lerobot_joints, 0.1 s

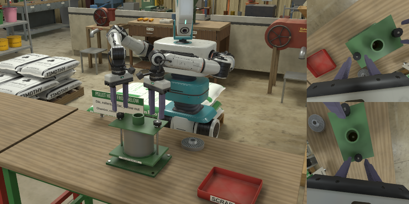R joints 120 8 -125 60 131 -83 149, 563 -86 269, 0 0 -100, 94 -33 0, 52. L joints 99 17 -82 66 94 -103 -150, 552 106 268, 0 0 -100, -33 -94 0, 52. Torso joints 383. Base. Camera 1768 793 879, -80 -47 -37, -50 87 -1
{"right_j1.pos": 120.2, "right_j2.pos": 7.6, "right_j3.pos": -124.9, "right_j4.pos": 59.7, "right_j5.pos": 130.9, "right_j6.pos": -82.6, "right_j7.pos": 149.4, "right_grip.pos": 41, "left_j1.pos": 99.2, "left_j2.pos": 17.5, "left_j3.pos": -82.4, "left_j4.pos": 65.7, "left_j5.pos": 94.0, "left_j6.pos": -102.9, "left_j7.pos": -150.2, "left_grip.pos": 41, "t1.pos": 382.8, "forward.pos": 0.0, "left.pos": 0.0, "turn_left.pos": 0.0}

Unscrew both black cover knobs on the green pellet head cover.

{"right_j1.pos": 118.1, "right_j2.pos": 7.6, "right_j3.pos": -125.3, "right_j4.pos": 60.4, "right_j5.pos": 129.6, "right_j6.pos": -80.4, "right_j7.pos": 149.9, "right_grip.pos": 41, "left_j1.pos": 97.1, "left_j2.pos": 18.6, "left_j3.pos": -83.5, "left_j4.pos": 67.4, "left_j5.pos": 93.1, "left_j6.pos": -100.7, "left_j7.pos": -149.9, "left_grip.pos": 41, "t1.pos": 384.3, "forward.pos": 0.0, "left.pos": 0.0, "turn_left.pos": 0.0}
